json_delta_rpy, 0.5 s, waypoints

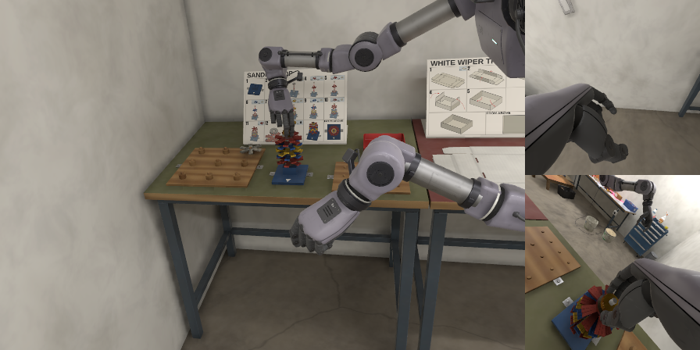R 580 -303 949, 0 -1 -100, -30 95 0, 29, tips 15 24 125, 22 69 126, 5 69 126, -11 40 66, -27 38 59. L 421 295 960, 14 -33 -93, -85 -52 6, 36, tips 15 -11 124, 24 -82 126, 5 -43 74, -11 -40 66, -27 -38 59. Base. Camera 321 984 1494, 24 -85 -47, -97 -22 -10

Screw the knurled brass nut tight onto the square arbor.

{"right": {"position": {"x": 0.6, "y": 0.9, "z": -0.3}, "rotation": {"roll": -0.1, "pitch": -0.4, "yaw": -24.6}, "grip": 0.11, "thumb": {"thumb_x": 3.7, "thumb_y": 31.7, "thumb_z": -12.0}, "index": {"index_x": -1.0, "index_y": -15.4, "index_z": -5.3}, "middle": {"middle_x": 0.0, "middle_y": -15.2, "middle_z": -6.1}, "ring": {"ring_x": 0.0, "ring_y": 0.0, "ring_z": -3.0}, "little": {"little_x": 0.0, "little_y": 0.0, "little_z": -3.0}}, "left": {"thumb": {"thumb_x": -0.3, "thumb_y": 0.5, "thumb_z": 0.0}, "index": {"index_x": -0.2, "index_y": -0.5, "index_z": 0.0}, "middle": {"middle_x": 0.0, "middle_y": -0.6, "middle_z": -0.6}, "ring": {"ring_x": 0.0, "ring_y": 0.0, "ring_z": 0.1}, "little": {"little_x": -0.3, "little_y": 0.1, "little_z": 0.1}}}
